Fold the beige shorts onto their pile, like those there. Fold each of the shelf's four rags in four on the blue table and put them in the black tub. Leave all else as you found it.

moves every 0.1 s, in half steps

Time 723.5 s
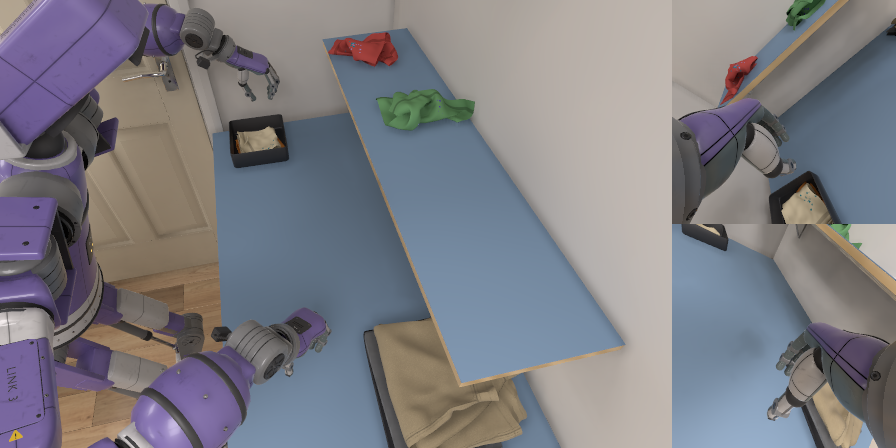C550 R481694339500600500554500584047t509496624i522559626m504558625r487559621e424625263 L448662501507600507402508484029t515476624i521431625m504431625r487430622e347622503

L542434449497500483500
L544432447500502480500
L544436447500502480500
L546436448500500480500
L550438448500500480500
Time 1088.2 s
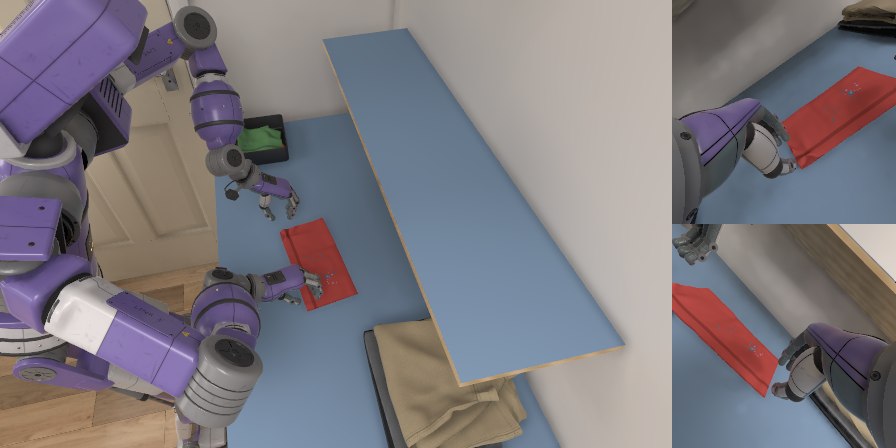C550 R478719383539592506577463552029t515525624i521569625m504569625r487569622e459646304 L459715441500600496403499477029t515475624i521431625m504431625r488430622e416614489

R504490501493470507500e491474462 L491478517500510500500
R504488501493468507500e494468468 L491476517502510500500
R502492500493468507500e505456483 L489478514502512500500
R504494501495470507500e508454491 L491478515500512500500
R504496499493470507500 L491476515500510500500
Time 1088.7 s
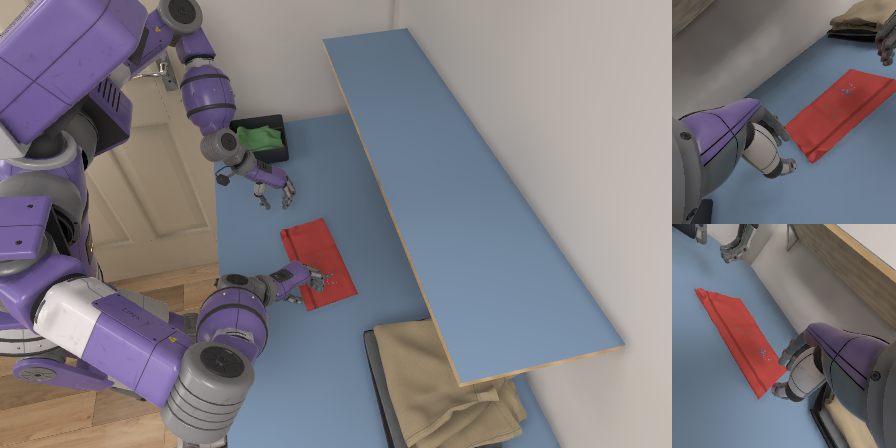C550 R478717383532594510561472574029t515525624i521569625m504569625r487569622e459636298 L456708445500600496401499487029t515475624i521431625m504431625r488430622e409608494

R504496499493468507500 L491476515502510500500
R504498501493468505500 L491478515502510500500
R504500501494470501500 L491476515500510500500
R504502503492470499500 L491476515500510500500
R504504503492468500500 L491476515502512500500
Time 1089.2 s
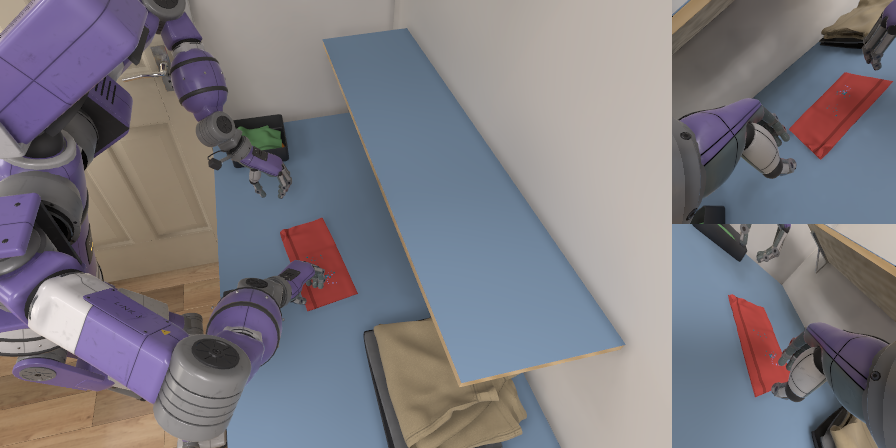C550 R479717383526596511536479591029t515525624i521569625m504569625r487569622e459628297 L454702449500600497400500497029t515475624i521431625m504431625r488430622e400602497

R504504503494468501500 L491476515502512500500
R504504501494468501500 L491478515502510500500
R504504503492468499500 L491476515500510498500
R504506503492468499500 L491476515500510500500
R504508503494468501500 L489478514502512500500e479466494
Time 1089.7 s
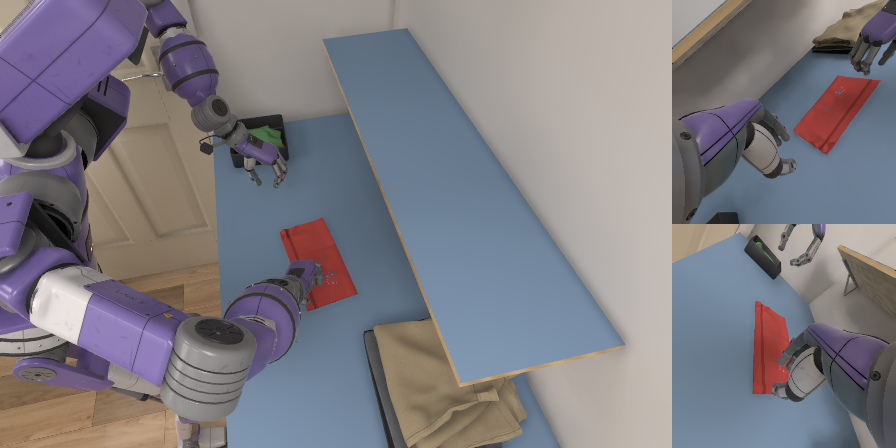C550 R480718384523597512506486599029t515525624i521569625m504569625r487569622e462623301 L451695453500600498400500507029t515475624i521431625m504431625r488430622e392595498

R504510503494470501500 L491478515502512500500
R504510503492470500500 L491476515502510500500
R506510503492470499500 L491476515502510500500
R503514505494470499500 L491480515500510500500
R503514505494472501500 L493480513500508500500
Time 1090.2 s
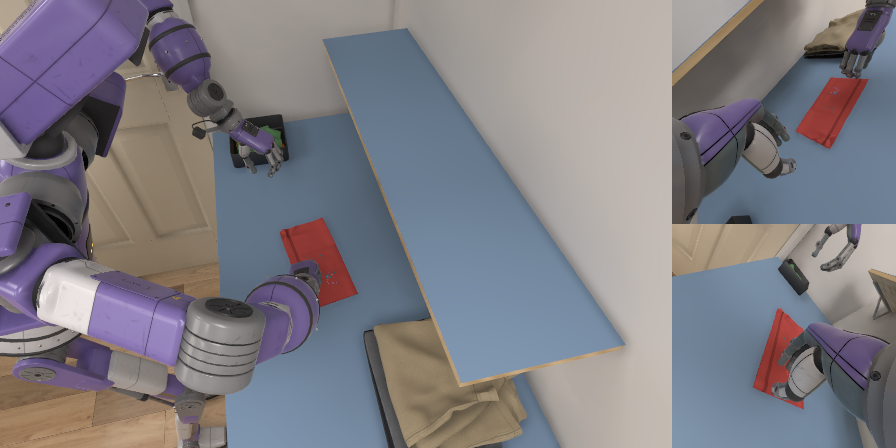C550 R481721385519597512477492597029t515525624i521569625m504569625r487569622e465622307 L449689457500600499402500518029t515475624i521431625m504431625r488430622e386587496

R504510503494478501500 L494484511502506500500
R502508502496486499500 L495488507502506500500
R500504500498492500500 L497494504
hold
hold
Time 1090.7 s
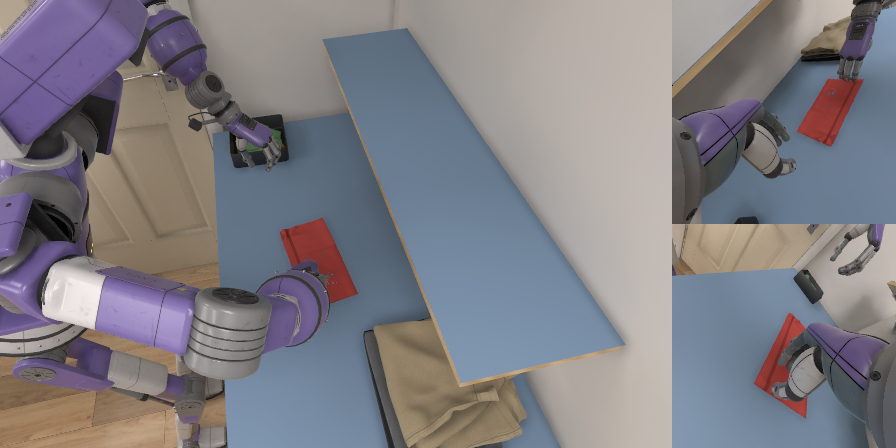C550 R481723385518598512465495594029t515525624i521569625m504569625r487569622e466623311 L448686459500600500402500522029t515475624i521431625m504431625r488430622e383583495

hold
L500500502
L502498509500498498500
L506496521503494496500
L509494538503492494500e473510511
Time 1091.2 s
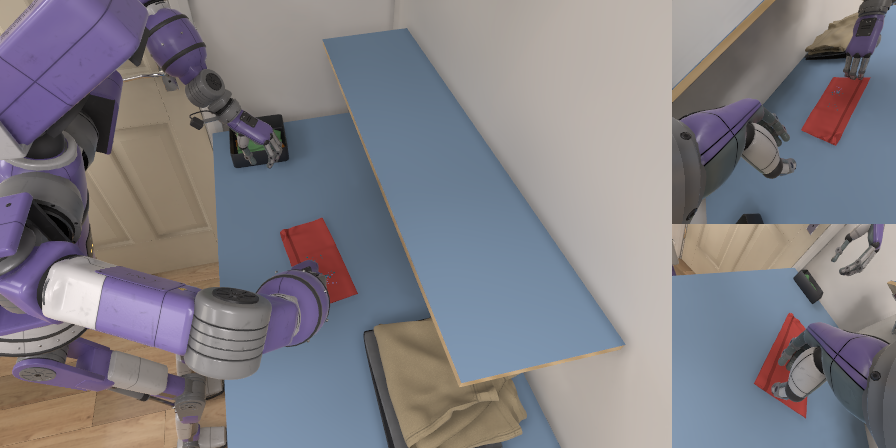C550 R481723385518598512465495594029t515525624i521569625m504569625r487569622e466623311 L449686463502600501402502519029t515475624i521431625m504431625r488430622e382583495

L509492552503488493500e460518517
L508492565506484491500e452526519
L506496574508482489500e445534520
L504500578506480491500e439546521
L501508580503480493500e439558521
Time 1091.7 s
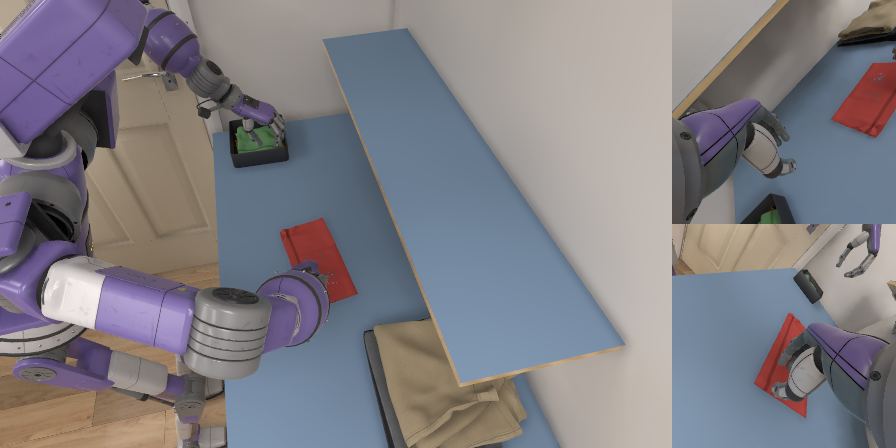C550 R481723385518598512465495594029t515525624i521569625m504569625r487569622e466623311 L451685482510599507401510503029t515475624i521431625m504431625r488430622e368591500

L498518575501482492500e441570520
L496530564501482496500e446582518
L500544545496486499500e461594515
L508556524494494501500e476604510
L519564497492500500500e493608505
